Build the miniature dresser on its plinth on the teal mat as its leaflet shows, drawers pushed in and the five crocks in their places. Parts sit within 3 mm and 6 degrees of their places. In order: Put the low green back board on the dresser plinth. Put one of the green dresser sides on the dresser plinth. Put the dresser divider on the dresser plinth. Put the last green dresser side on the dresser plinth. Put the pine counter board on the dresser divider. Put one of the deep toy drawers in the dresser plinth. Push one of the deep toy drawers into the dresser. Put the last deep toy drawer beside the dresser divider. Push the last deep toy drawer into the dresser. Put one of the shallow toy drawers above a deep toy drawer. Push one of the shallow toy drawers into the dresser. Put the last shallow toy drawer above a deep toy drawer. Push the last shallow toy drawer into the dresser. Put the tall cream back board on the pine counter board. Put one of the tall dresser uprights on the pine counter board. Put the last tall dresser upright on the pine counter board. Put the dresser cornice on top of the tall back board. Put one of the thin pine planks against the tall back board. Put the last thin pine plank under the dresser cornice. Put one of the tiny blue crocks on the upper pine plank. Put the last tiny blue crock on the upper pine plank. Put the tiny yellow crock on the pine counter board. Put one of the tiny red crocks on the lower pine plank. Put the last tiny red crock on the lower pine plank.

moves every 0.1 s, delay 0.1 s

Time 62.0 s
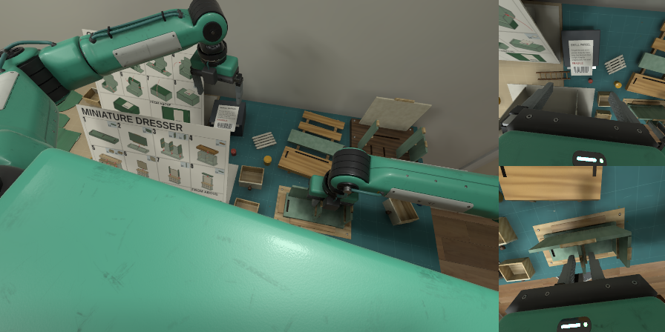C563 R547657302500600499598500480026e634587272 L475626373500600500595500468110e388580339

R515475495500506500500
R530482493500513500500
R544491490500520500500
R554497487501527500500
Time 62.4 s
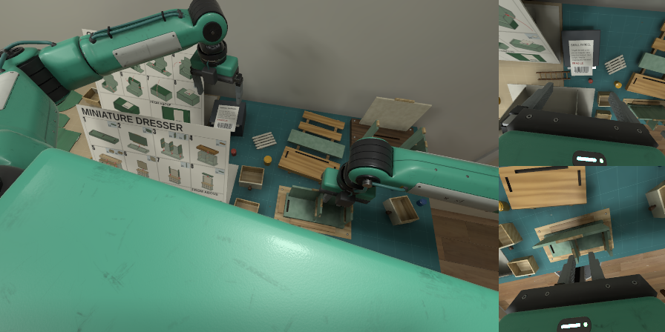C563 R557648300500600499594500466026e643581261 L475626373500600500595500468110e388580339

R559498486501532500500
R561498486500536500500
R560497487500538500500
R557497488500538500500
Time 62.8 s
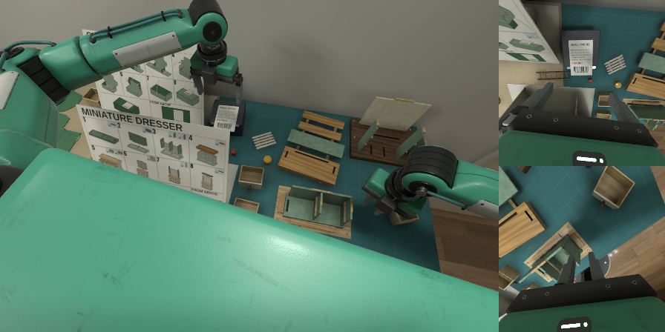C563 R582647295499600500565500424026e654574233 L474626374500600500595500468110e388580340

R555498488500539500500
R551498492500539500500
R547497497500538500500
R542497504500538500500e501488485
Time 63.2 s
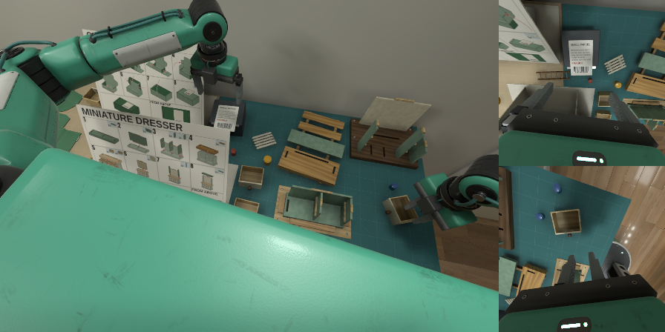C563 R606646291499600500511500401026e656567215 L475626374500600500595500468110e388580340

R538498510500539500500
R533498517500539500500
R529498524500539499500
R524497532500539499500
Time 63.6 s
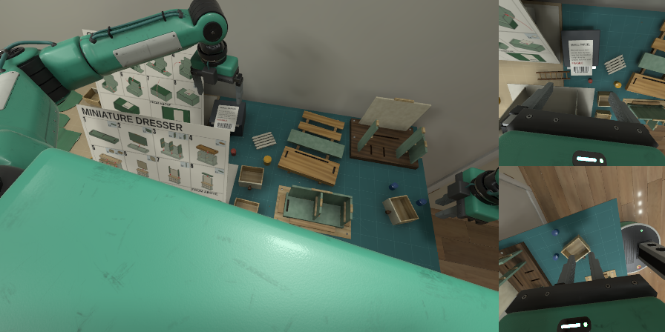C563 R623646297499600500453500412026e656565215 L475626374500600500595500468110e388580340

R520498540500539500500
R516498548501538500500
R513498555501538499500e494512548
R511497558500537499500e491510553
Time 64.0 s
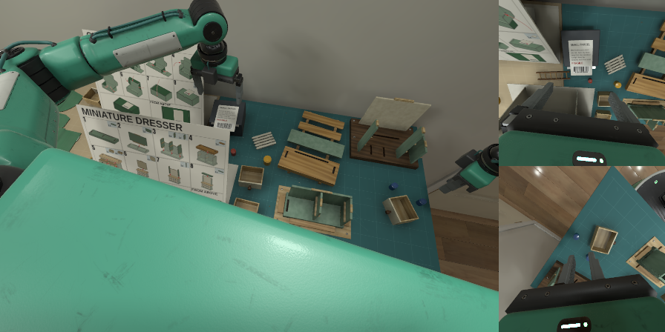C563 R632645317499600500411499454026e655570231 L474626374500600500595500468110e388580340

R511497560500536500500
R510498557501532500500
R509500551501526499500
R507505538501518499500
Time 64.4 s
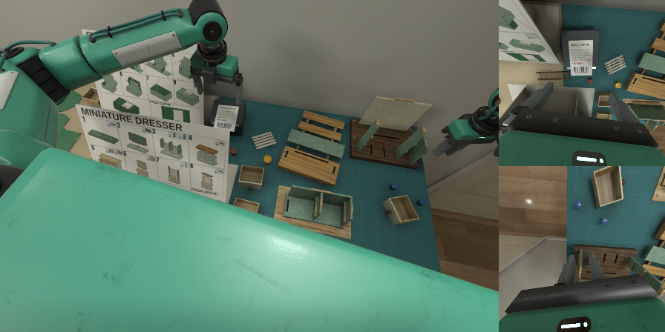C563 R637645342499600500400499504026e648574253 L474626373500600500595500468110e388580339

R504510525501511499500
R502516513500506499500
R501519506
R501513502
